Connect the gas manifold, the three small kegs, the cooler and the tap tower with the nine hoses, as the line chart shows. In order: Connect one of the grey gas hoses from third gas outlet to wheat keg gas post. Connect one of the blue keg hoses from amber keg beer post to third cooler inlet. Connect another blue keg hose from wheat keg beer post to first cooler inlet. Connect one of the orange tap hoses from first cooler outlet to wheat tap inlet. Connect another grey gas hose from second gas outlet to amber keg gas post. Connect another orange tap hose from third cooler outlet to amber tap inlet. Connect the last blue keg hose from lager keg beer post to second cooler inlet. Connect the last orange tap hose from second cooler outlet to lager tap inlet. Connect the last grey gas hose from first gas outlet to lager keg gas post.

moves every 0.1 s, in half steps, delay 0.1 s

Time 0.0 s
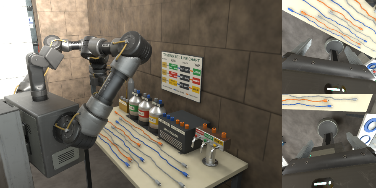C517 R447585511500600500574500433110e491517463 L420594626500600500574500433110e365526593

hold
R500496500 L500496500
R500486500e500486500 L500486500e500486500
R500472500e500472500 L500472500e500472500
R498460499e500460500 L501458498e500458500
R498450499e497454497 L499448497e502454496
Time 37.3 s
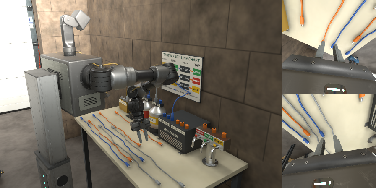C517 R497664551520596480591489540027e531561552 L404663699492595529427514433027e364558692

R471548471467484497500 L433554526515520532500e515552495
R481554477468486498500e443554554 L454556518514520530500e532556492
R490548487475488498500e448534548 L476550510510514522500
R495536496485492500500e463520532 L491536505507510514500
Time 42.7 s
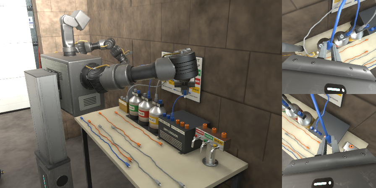C517 R558596570515580558598496479015e538535470 L481593694559580505497508400015e378542690

R465538563509508504500 L576520410492490492500e570510484
R463540563509508504500 L576518412494490493500
R462540564508508506500 L574518412494492493500
R465538563510506506500e514514560 L576520410492492492500
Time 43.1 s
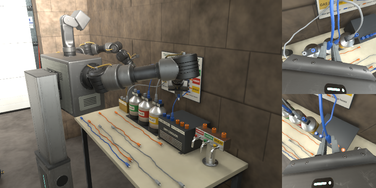C517 R551604583516577562597501474015e542538479 L496597677563577506504504400015e393544687

R465538563511506505500e513518557 L576520410492492492500
R465538563509508504500 L576520410494490493500
R465538563509508504500 L576518410495490491500
R466538562509508504500 L576520410495492491500e584518448
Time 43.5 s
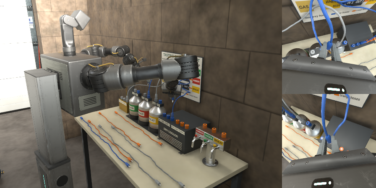C517 R544612596516574566595506469015e544542492 L511601659566575506510499401015e409548680

R466540560512506503500 L572522415495492491500
R470538552514506497500 L559522427499492487500
R472538542517504490500e502548536 L544526440504494480500
R474538526518504482500 L524532458509496473500
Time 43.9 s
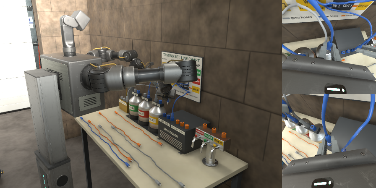C517 R538620608519569570593510465015e546549503 L525605643570571508516495401015e424552670

R477536514521502476500 L508534471512498470500
R485528505517502479500 L498528484511498474500
R494518500512502486500 L498518490508498482500
R496508498508502492500
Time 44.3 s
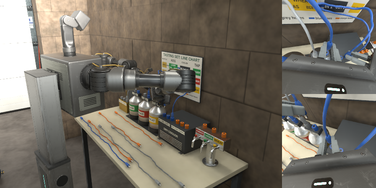C517 R534627612528557577593502464015e546561505 L528611636581556514518499402015e425563669

hold
hold
hold
R500520500 L497518501e499506497
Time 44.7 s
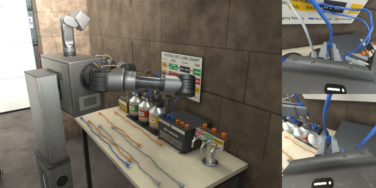C517 R533628611531553579593500464015e545565504 L529612635583553515518500402015e424565670

R500538500 L499538502e499514497
R500550500 L500550500
R500546500 L502548501
R500542500 L500542500
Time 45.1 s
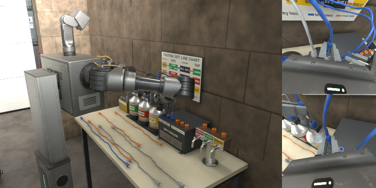C517 R533634612531553579593500464015e545570505 L528618636583553515519500402015e424567670

R500538500 L498536499
R500538500 L497536501
R500538500e496518509 L497542501
R500538500 L498538499
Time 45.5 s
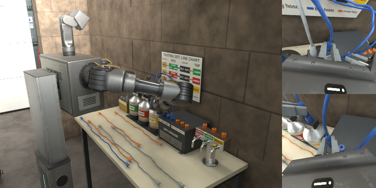C517 R533639611532551580593500463015e544576505 L529624635585551516519500402015e423572669

R500530500 L500532500
R500512500 L500512500499502508500e504490500
R500498500 L500498500e507480499
R500494500 L500496500e504484502
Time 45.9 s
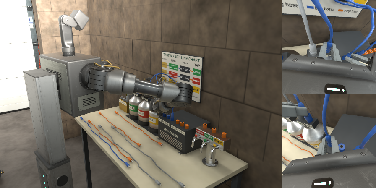C517 R533640611532551580593500463015e544576505 L529625635585550516519500402015e423572669

hold
L497494501
hold
hold
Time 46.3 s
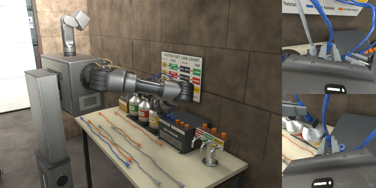C517 R533640612531553579593500464015e544574505 L529625636584553515518500402015e424571669

R500494500500500500512 L497494501500500500512
hold
hold
R498496499
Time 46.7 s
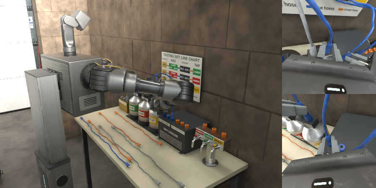C517 R533640612530553579593501464018e544574505 L529624636584553515518500402027e423571669

hold
hold
R497498492498500499500 L493498497501500503500
R491490481496498498500 L478490495503502503500
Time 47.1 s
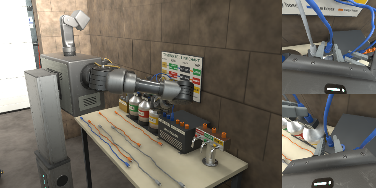C517 R533639612531553579593500464027e544574505 L528624636583553515518500402027e423571669

R481482468490496498500 L454484500505506509500
R471480460483492499500 L429488509506510516500
R463488463475488498500 L409500525510514524500e455460540
R461504473468484498500 L397518544512518529500e443460543
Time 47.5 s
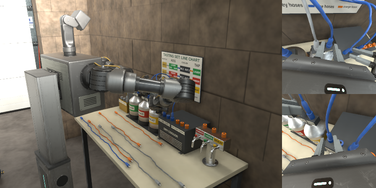C517 R530637606529557577594497466027e545569502 L521622636581557514515504401027e420568673

R459514483465484496500 L394532558512520533500e437460541
R460518488463484495500 L393538564513520536500e436468538
R460518488463484495500 L391538565515522537500e435470536
R460518486462482497500 L390540562515522537500e439470533
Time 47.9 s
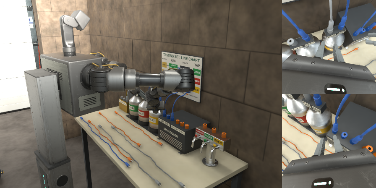C517 R522638602523572565597489478027e545559512 L500626646569571510500514401027e408560681

R459518485462482497500 L390540562514522534500e436474528
R459518485460484496500 L390538562514522534500
R460522486461484495500e467458595 L392540566513520536500
R462522486463484495500 L395538569515520537500
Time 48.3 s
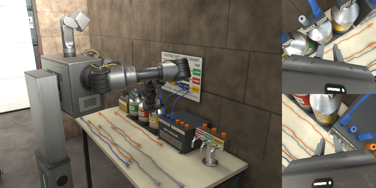C517 R514642599518586548598483493027e542550528 L479634658553584509482522404027e395556687

R460530486463484495500 L397544570516520535500
R461536484464484498500 L399550571514522534500
R463536485465484496500 L402548574514520534500
R463538485465484496500 L404546575514520534500
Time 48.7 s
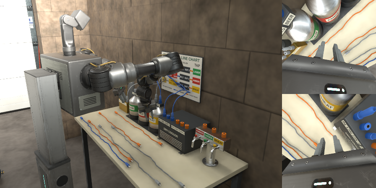C517 R507648596516595528598481509027e535546545 L459643672533594512463525411027e385554690

R460538486465484496500 L404546575515520532500e475500507
R462538486465484496500 L404546575514520534500
R465538485465484496500 L406546576515520532500
R465538485465484496500 L406544574515520532500
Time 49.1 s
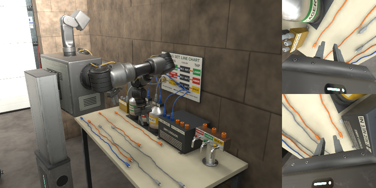C517 R499655593517598506595482524027e526549560 L439652687514597518445522419027e379555691

R463538485465484496500 L404546575515520532500e486510503
R462536486467484497500 L406544576515520532500e491514501
R463536485467484497500 L406544576515520532500e485532500
R467538486467484497500 L409546573515520532500
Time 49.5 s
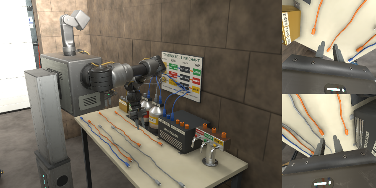C517 R492663591519597485592488538027e514556573 L421661702495596527430516430027e376557692

R470542488467484497500 L422548563515518532500
R479552489467484497500e420554547 L441554549513518531500e521550491
R488550493473486497500 L464554528511516526500e526556489
R495542496482490497500 L484546513509512519500
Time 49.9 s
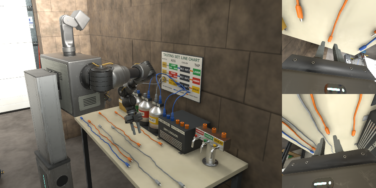C517 R486671588524591465587496550027e500565582 L405671714479591536420505441027e376566691

R499528497490494498500 L497528503506508511500
hold
R503502499498500499500 L501500498502500501500
hold
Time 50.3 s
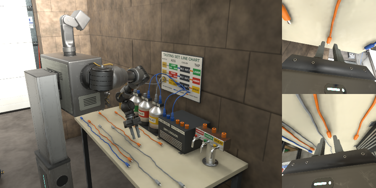C517 R486678587527587458584500554027e492572585 L403678716473587542416499446027e381572689

R500500500
R501504498 L499504502
R505516489 L494516508
R510530480 L489532515e491528496
